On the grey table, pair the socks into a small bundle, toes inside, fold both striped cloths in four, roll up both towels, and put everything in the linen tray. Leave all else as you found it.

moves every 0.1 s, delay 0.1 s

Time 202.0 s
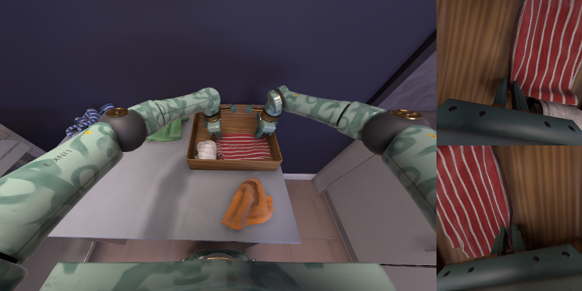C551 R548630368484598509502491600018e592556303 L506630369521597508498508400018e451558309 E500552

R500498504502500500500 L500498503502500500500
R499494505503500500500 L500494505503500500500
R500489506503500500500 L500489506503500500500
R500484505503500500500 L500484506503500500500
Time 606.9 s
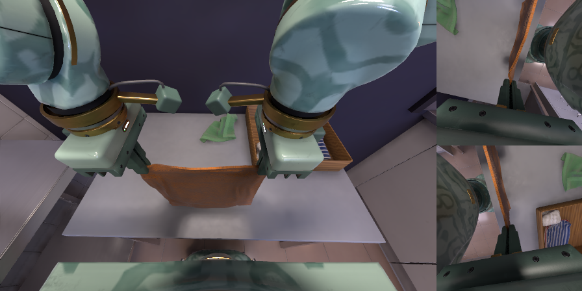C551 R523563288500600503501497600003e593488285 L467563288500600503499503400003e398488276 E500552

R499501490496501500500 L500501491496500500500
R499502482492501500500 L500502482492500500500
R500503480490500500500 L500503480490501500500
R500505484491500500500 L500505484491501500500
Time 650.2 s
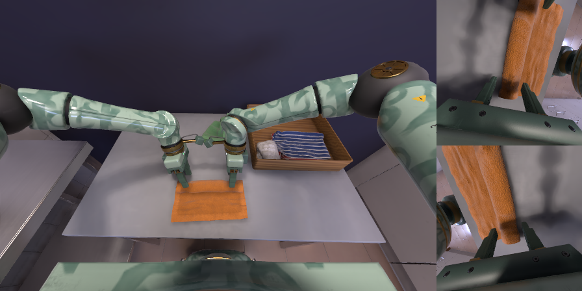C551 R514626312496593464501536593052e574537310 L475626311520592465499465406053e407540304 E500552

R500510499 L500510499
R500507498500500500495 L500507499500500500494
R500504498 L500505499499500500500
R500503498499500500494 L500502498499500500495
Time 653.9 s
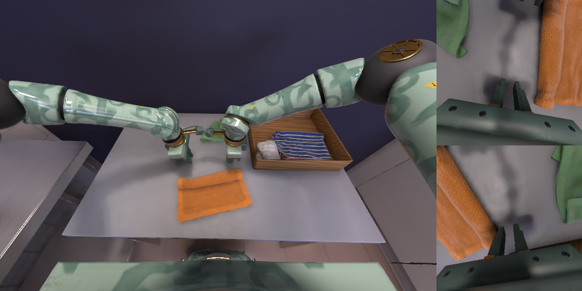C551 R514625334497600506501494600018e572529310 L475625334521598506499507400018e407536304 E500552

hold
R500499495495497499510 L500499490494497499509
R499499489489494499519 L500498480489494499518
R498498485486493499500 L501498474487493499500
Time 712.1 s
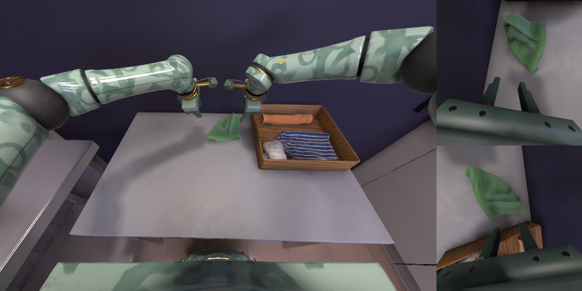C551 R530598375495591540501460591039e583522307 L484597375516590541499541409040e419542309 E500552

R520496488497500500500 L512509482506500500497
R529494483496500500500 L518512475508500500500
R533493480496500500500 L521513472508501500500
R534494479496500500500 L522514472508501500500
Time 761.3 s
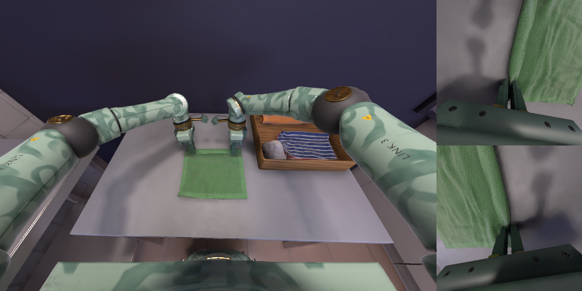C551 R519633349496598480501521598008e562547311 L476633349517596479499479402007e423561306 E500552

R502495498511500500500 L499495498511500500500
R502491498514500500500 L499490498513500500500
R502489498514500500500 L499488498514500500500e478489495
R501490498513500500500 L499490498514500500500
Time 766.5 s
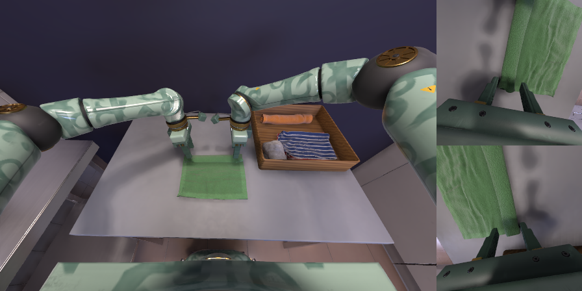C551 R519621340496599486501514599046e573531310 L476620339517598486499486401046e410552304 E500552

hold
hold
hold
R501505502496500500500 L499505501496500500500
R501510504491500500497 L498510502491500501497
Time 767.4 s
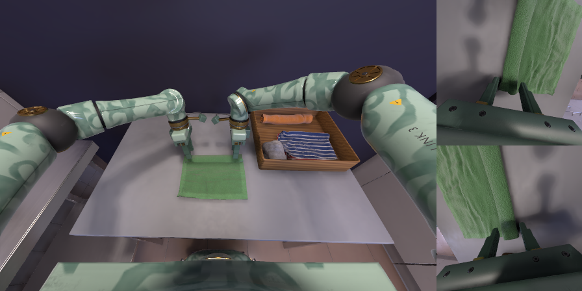C551 R520626341496596472501528596043e567539311 L475626340516595473499472404043e416555306 E500552

R500512499497500500500 L500513499497500501500
R500509499497500500497 L500510499497500500497
R500506499 L500505499497500500500
R500502499498500500497 L500502498498500500497
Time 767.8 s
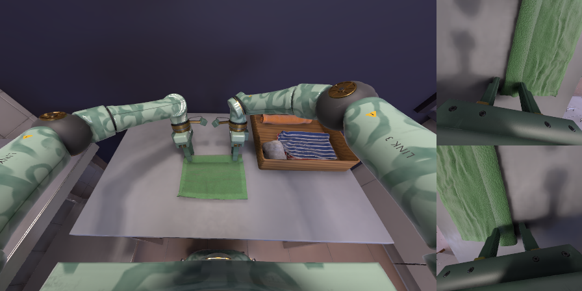C551 R519631341496594466501534594040e563545311 L474631340515593467499466406040e421559306 E500552

R500502498498500500500 L500502497498500500500
R500502497498500500497 L500502496498500500497
R500502495498500500500 L500503495498500500500
R500502494498500500497 L500502495498500500497
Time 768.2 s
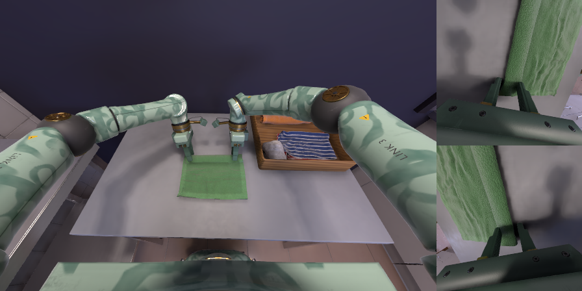C551 R520632341496593464501536593034e562547311 L474631340515592464499464407035e422559307 E500552

R500502493497500500500 L500503494497500500500
R500502494497500500497 L500502494497500500497
R500502494497500500500 L500503493497500500500
R500502495497500500497 L501503494497500500497
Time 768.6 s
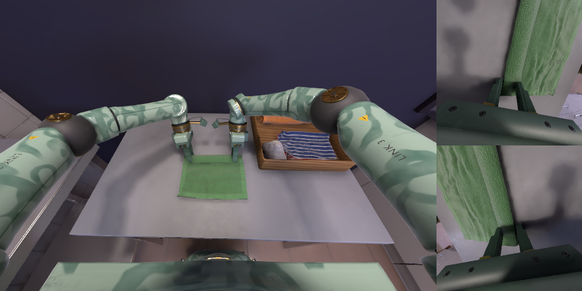C551 R520632340496592462501538592029e561547311 L474631339515591462499462408029e422560307 E500552

hold
R500502496499500500497 L501503495499500500497
R500503495
R500502496499500500497 L500503496499500500497
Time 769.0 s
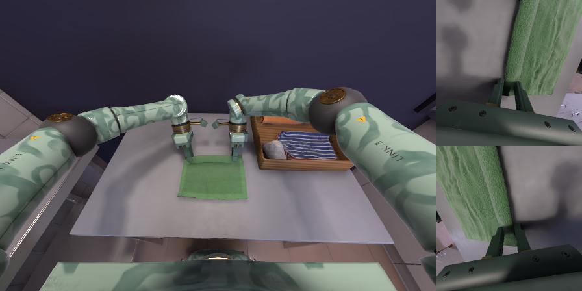C551 R520632339496592460501540592023e561548311 L474632338515591461499460408024e422560306 E500552

hold
R500502497499501500497 L500502497499500500497
hold
R500501498500500500497 L501502497499500500497
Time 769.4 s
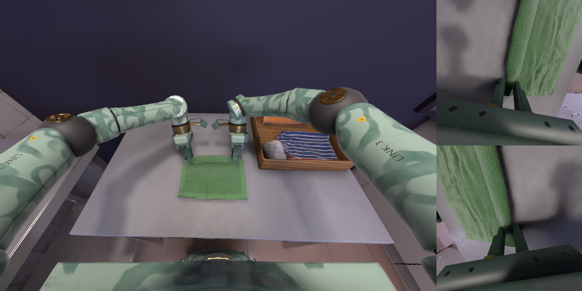C551 R519632338496591460501540591018e561548311 L474632338515591461499460408019e422560306 E500552

hold
R500501499500500500497 L500502498499500500497
hold
R500501499500500500497 L500501499500500500497
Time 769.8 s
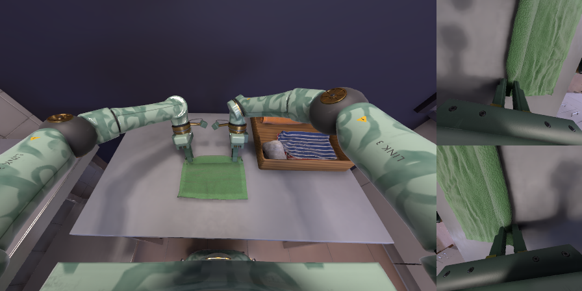C551 R519633338496591460501540592014e561548311 L474632338515590460499460409014e422560306 E500552

hold
L500501499500500500497
hold
L500500500500500500497
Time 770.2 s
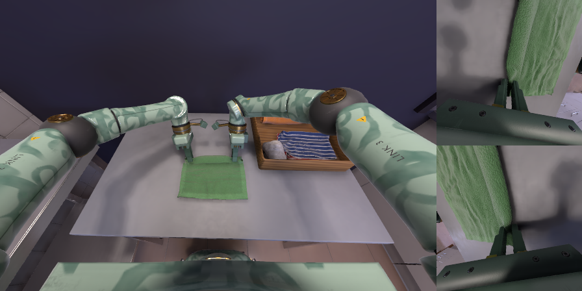C551 R519633338496591460501540591013e561548311 L474632337515590460499459409011e422560306 E500552

hold
hold
L500501500
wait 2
R501499501506500500500 L500499501507500500500
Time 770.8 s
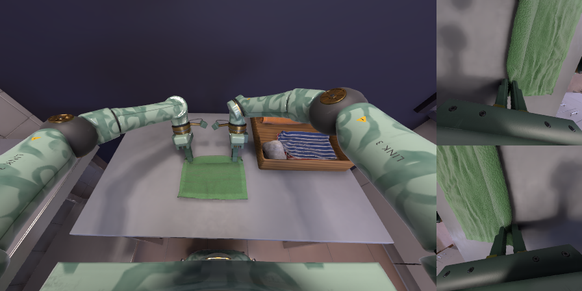C551 R519633338496591460501540592013e561548311 L474632338515590459499459409008e423560307 E500552

R501496501513500500500 L500497501513500500500
R500494502516500500500 L500494502516500500500
R500493503516500500497 L500493503517500500500
R500493503516500500500 L500494504517500499500e479490494
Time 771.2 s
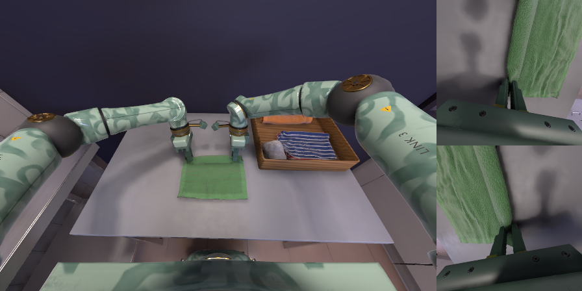C551 R519631339497597476501524597012e567542311 L474631338515596476499476403007e416558305 E500552

R500494503516500500500 L500494504517500499500e482491494
R500495504517500500500 L500494505517500500500
R501495506518500500500 L500495507518500500500
R501496506518500500500e509490498 L500497507519500500500
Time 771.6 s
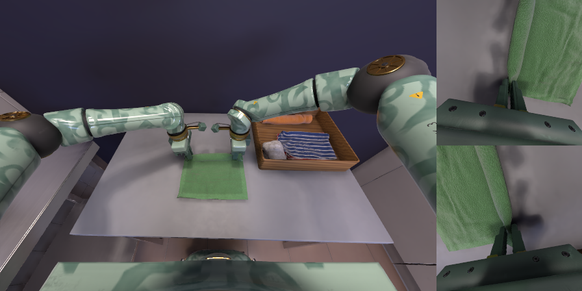C551 R520629341497600501501499600011e572534310 L474629340515599500499500400007e408555302 E500552

R500497504518500500500e511496498 L500498506519500500500
R500500500519500500500e508501499 L500499501518501500500
R500501497519500500497 L500500497518501500500
R500501495518500500507 L500501495518500500500
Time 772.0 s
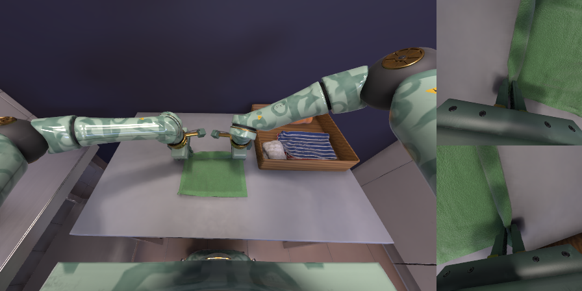C551 R520628342497596528501472596010e576531310 L474628342516595527498527404007e403556299 E500552

R499501493517500500507 L500502493518500499500
R500502493516500500507 L500502492517500499500
R500502492515500500500 L500502492515500500500
R498502491515500500500e481502502 L500502492515500501500
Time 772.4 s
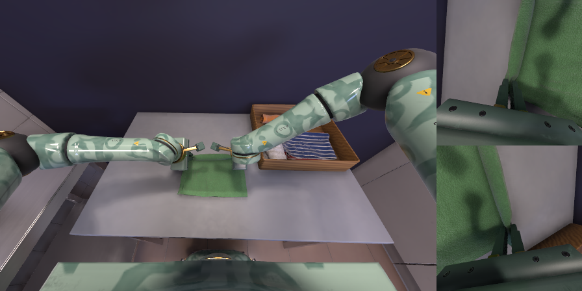C551 R520629339498587550501450587009e575532310 L474629339517585549499550413007e398561295 E500552

R498502491513500500500e448478500 L501502491514500500500
R500501492508500500500e448473498 L500501491
R502499494502501499500e472485497 L499501491
R502500493 L500501493
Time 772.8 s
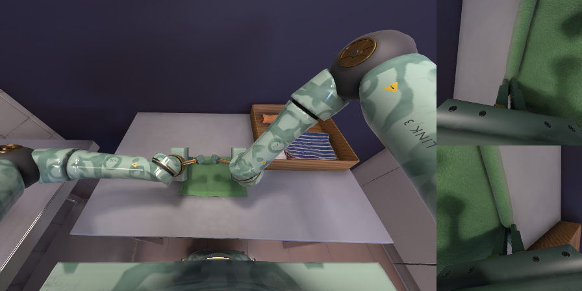C551 R519630335497578562501437578009e560526310 L475629336517577561500562422007e397567291 E500552

R501501494 L501501493499500500500
R500501495499500500500
hold
hold
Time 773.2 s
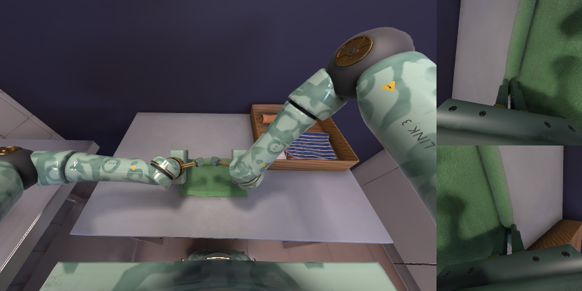C551 R519630333498579561501439579009e558526310 L474630333517578561500562421007e396567290 E500552

hold
hold
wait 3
R501501497498500500500 L500500496498500501500
R501501494497500500510 L500500493496500501504
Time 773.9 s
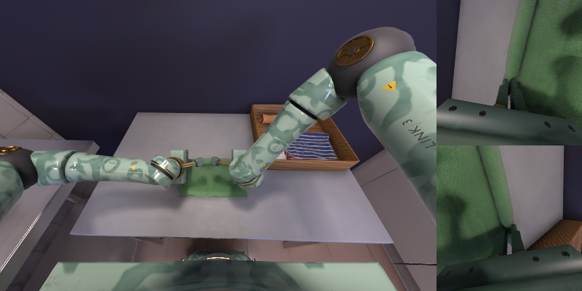C551 R519630333498579561501439579009e558526310 L474630333517578561500562421007e396567290 E500552

R501500493496500500500 L500499494495500500500
R500499494495500501504e513501501 L500499495495500500511
R499499495495500501500e515503501 L500499495495500500500
R500499494495500500503e513502501 L501498494495500500503
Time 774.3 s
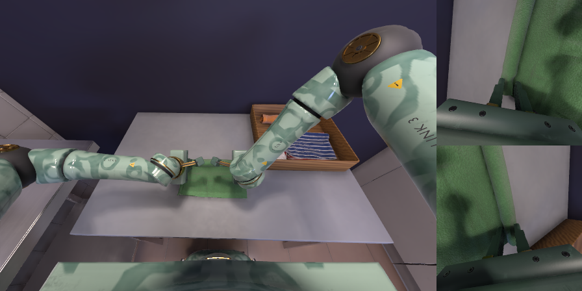C551 R520630331497582557501443582022e561525310 L474630331516582556499556417022e396566291 E500552

R500499492495500500500 L500498492495500500500
R500499489494500500500 L500499489495500500500
R500498489494500500500 L500498489494500500500
R500497489493500500508 L500497489493500500508
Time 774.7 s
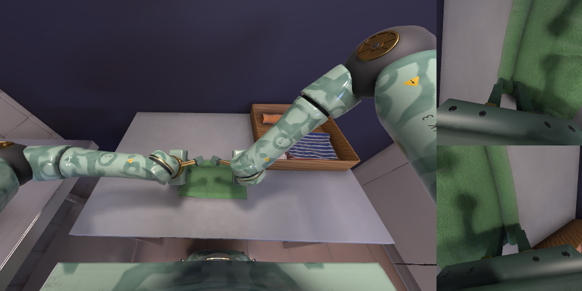C551 R519630327497587550501450587025e564525310 L474629327516585549499550414025e396564291 E500552

R500493492489500500500e514493498 L500493493489500500500
R500487495485500500505e523493497 L500488496485500500505
R501484498483500500500e524493496 L500484498483500500500
R500485499482500500504e523495496 L500484498482500500504
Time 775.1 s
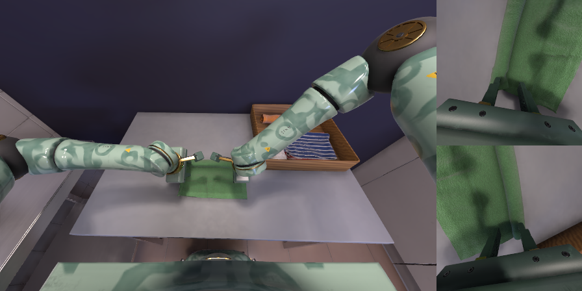C551 R519627324497593536501464593038e570522309 L474626324516592536499536407038e396560293 E500552

R499488502482500500500e518504498 L500487502481500500500
R500494505481500500503e515513500 L500493506481500500503
R501498511481500500500e507517502 L500497511481500501500
R500497515481500500503 L500497514481500501503
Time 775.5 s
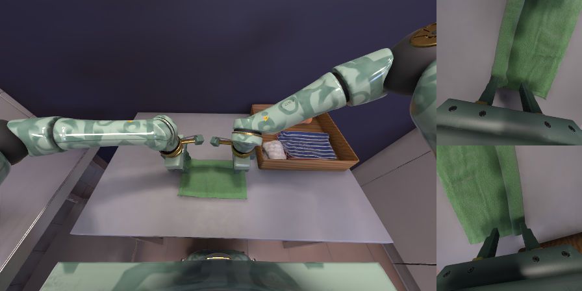C551 R520622326497599510501490599045e578524309 L474622325516598510499510401045e398553297 E500552

R500498513481500500500 L500498513481500500500
R499498510482500501500 L500498511482499499500
R499499505489499501500 L501498506489499500500
L501499501496500500500
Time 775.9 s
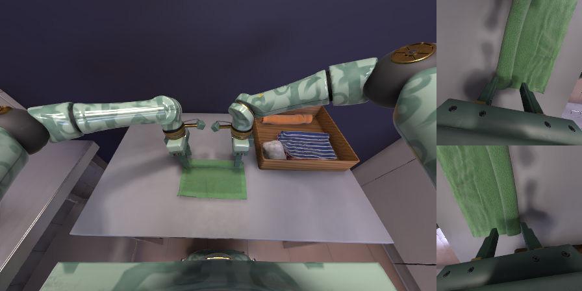C551 R520622331497598483502517598048e576531310 L474621331516597483499483402048e406551302 E500552

R500499499500500500500
hold
R500500500499500500500
R501501502495500500500 L500501503495500500500
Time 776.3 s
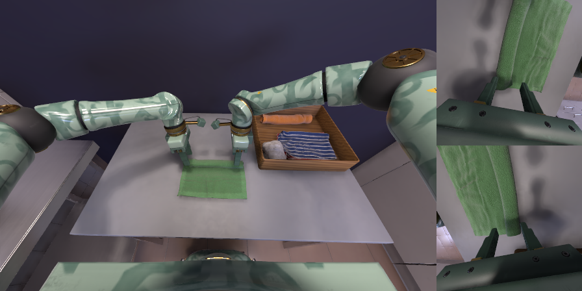C551 R519621332496598479501521598048e575532310 L474621331516597479499479402048e408552303 E500552

R501502503491500500500 L500502505490500500500
R500503505488500500500 L501503506488500500500
R500504505487500500503 L501503506487500501503
R500504504488500499500 L500504505487500500500
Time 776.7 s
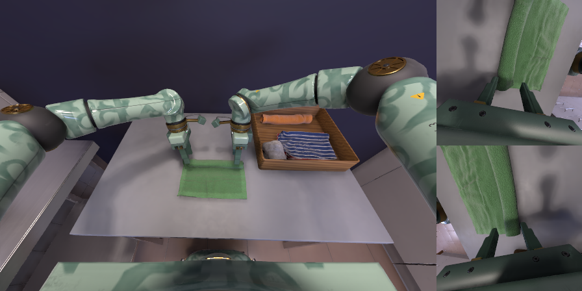C551 R520622333496595468501532595048e572536311 L474622333516593468499468405048e412553305 E500552

R500505502489500500500 L500505504488500500500
R499508500491500500500 L500509502492500500500
R500512500494500500500 L500512500495500500500
R500514499497500500500 L500514498497500501500
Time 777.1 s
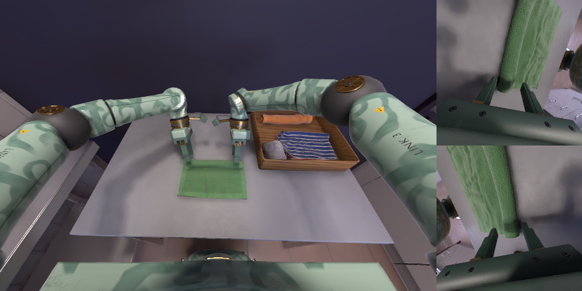C551 R520625334496588453501548588051e564543311 L475624335515587453498452412051e422556307 E500552

R500513499498500500497 L500513498497500501497
R500509498498500500500 L500509498
R500505498 L500505498500500500497
R500502496500500500497 L500502497
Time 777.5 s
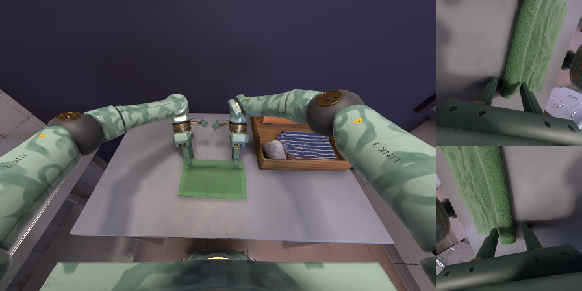C551 R520630334496586448501552586048e560549310 L475630335515584449499448414048e426560307 E500552

R500503494 L500502496500500500497
R500503493500500500497 L500502494
R500503492 L500502494500500500497
R500503493499500500497 L500503493
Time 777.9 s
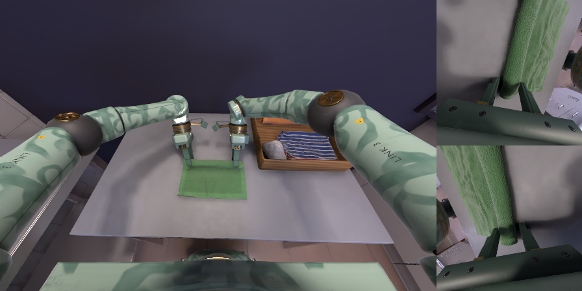C551 R520631333496586449501551586042e561549310 L475630334515585449499449414042e425560307 E500552

R500503492 L500502493499500500497
R500503493499500500497 L500502493
R500503493 L500502495499500500497
R500503494499500500497 L500502495
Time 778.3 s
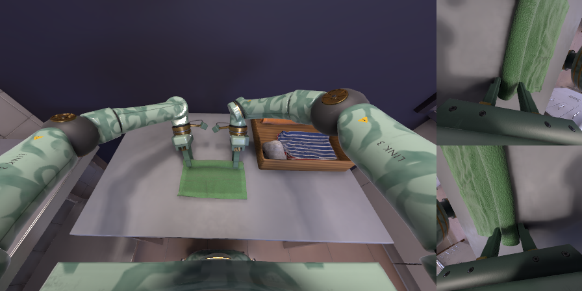C551 R520631331496586450501551586036e562548310 L475630332515585450499449414036e423560307 E500552

L500502496499500500497
R500502496499500500497 L500502496
L500501497499500500497
R500502497499500500497
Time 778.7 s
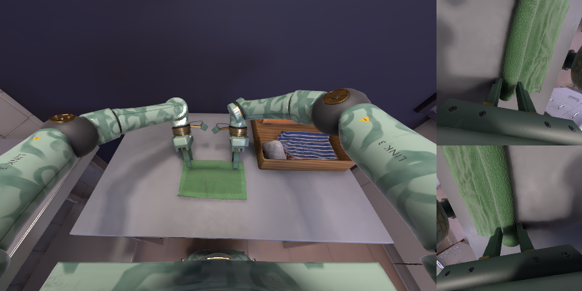C551 R519631330496586450501551586030e563548311 L474631332515585449499449414030e423560306 E500552

L500501498500500500497
R500501498499500500497
L500500499500499500497
R500500499500500501497
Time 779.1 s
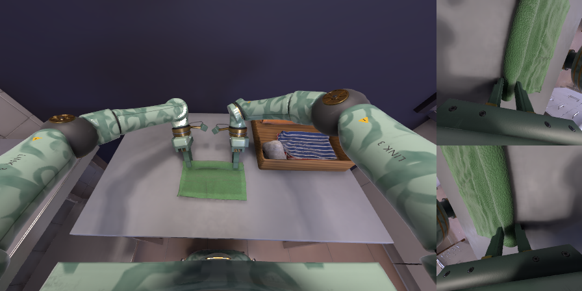C551 R519632330496586449501551586024e563548311 L474631331515585449499449414024e423560306 E500552

L500499500500500500497
R500500499500500500497
L501499500500500500497
R500500499500500500497
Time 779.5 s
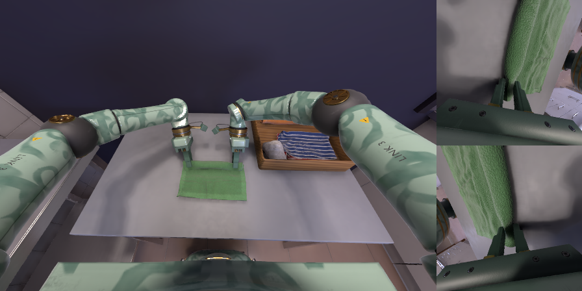C551 R519632330496586449501551586019e563548310 L474631331515585449499449414019e422560306 E500552

L500500499500500500497
R500500500500500500497
R500500500 L500500500500500500497
R500500499500500500497
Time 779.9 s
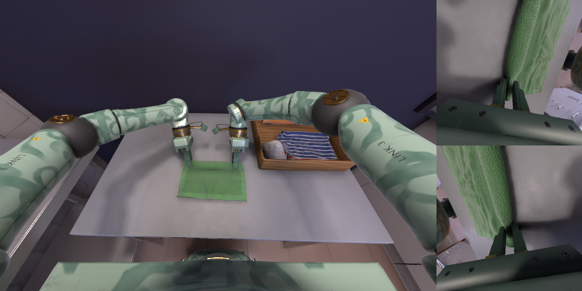C551 R519632330496586449501552586015e563549311 L475631331515585449499449414014e422561306 E500552

L500500500500500500497
hold
L500500499
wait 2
R501499500504500500500 L500498500504500500500
